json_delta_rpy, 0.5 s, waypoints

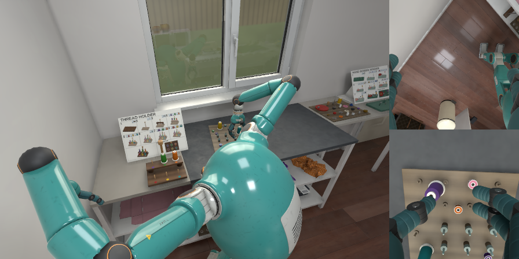R 237 -452 133, -11 12 -99, 69 72 1, 44, tips 0 -31 146, 12 30 146, -12 30 147. L 315 484 359, 0 0 -100, 0 -100 0, 126, tips 0 75 145, 12 -74 147, -12 -74 147. Base. Camera -195 528 892, 52 -65 -56, -80 -60 -6

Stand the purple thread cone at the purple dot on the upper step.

{"right": {"position": {"x": -25.2, "y": -37.7, "z": -28.4}, "rotation": {"roll": -0.2, "pitch": 0.6, "yaw": -4.1}, "thumb": {"thumb_x": 0.0, "thumb_y": 0.0, "thumb_z": -0.8}, "index": {"index_x": 0.0, "index_y": 0.1, "index_z": -0.1}, "middle": {"middle_x": 0.0, "middle_y": 0.9, "middle_z": -0.1}}, "left": {"position": {"x": 0.2, "y": -0.1, "z": 0.0}, "rotation": {"roll": 0.1, "pitch": 0.0, "yaw": 0.0}}, "base": {"forward": -0.1, "left": -0.1, "turn_left": 0.0}}
